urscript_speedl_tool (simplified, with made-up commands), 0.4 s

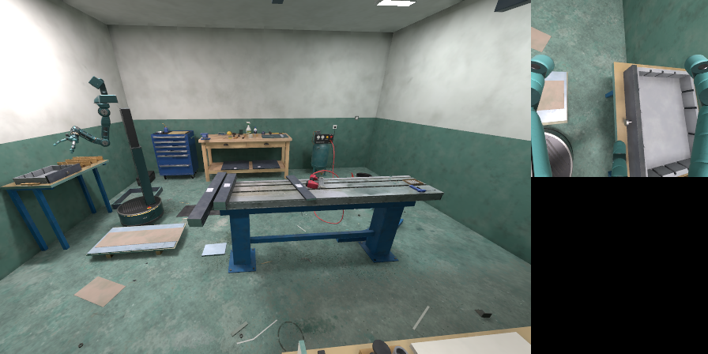R -2022 473 1888, -25 71 -66, -94 0 35, 148, tips 0 -84 153, 73 42 153, -73 42 153. Base. Camera 781, 0 38 92, 100 0 0

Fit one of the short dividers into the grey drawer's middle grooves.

speedl(in_tool([0.000, 0.000, 0.000, 0.00, 0.00, 0.00]), a=5)
rq_move(0)
set_thumb([0.000, 0.000, 0.000])
set_index([0.000, 0.000, 0.000])
set_middle([0.000, 0.000, 0.000])
set_base([0.022, 0.000, -0.045])
